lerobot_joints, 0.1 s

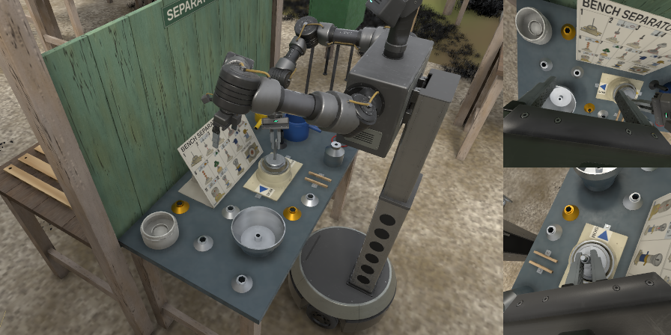R joints 89 2 -122 93 -28 16 -120, 401 89 177, -33 48 -81, 82 57 0, 14. L joints 126 47 -125 122 -68 7 -19, 484 331 367, 17 0 -99, 0 -100 0, 110. Torso joints 837. Base. Camera -134 1179 1194, 37 -62 -69, -86 -52 0
{"right_j1.pos": 88.8, "right_j2.pos": 2.2, "right_j3.pos": -122.0, "right_j4.pos": 93.1, "right_j5.pos": -27.7, "right_j6.pos": 16.4, "right_j7.pos": -120.3, "right_grip.pos": 13, "left_j1.pos": 125.7, "left_j2.pos": 46.6, "left_j3.pos": -124.7, "left_j4.pos": 122.1, "left_j5.pos": -68.1, "left_j6.pos": 6.8, "left_j7.pos": -18.5, "left_grip.pos": 100, "t1.pos": 837.1, "forward.pos": 0.0, "left.pos": 0.0, "turn_left.pos": 0.0}

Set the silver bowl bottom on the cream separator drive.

{"right_j1.pos": 88.8, "right_j2.pos": 2.2, "right_j3.pos": -122.0, "right_j4.pos": 93.1, "right_j5.pos": -27.7, "right_j6.pos": 16.4, "right_j7.pos": -120.4, "right_grip.pos": 49, "left_j1.pos": 125.7, "left_j2.pos": 46.6, "left_j3.pos": -124.7, "left_j4.pos": 122.2, "left_j5.pos": -68.1, "left_j6.pos": 6.8, "left_j7.pos": -18.5, "left_grip.pos": 100, "t1.pos": 837.1, "forward.pos": 0.0, "left.pos": 0.0, "turn_left.pos": 0.0}
